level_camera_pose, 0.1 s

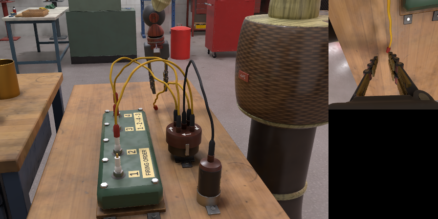R -19 408 1200, 6 99 9, -99 7 -8, 34. Base. Camera 512, 0 39 92, 100 0 0
R495602550506599509401507492034 B500500500

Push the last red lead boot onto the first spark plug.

R493607552503600507400502507034
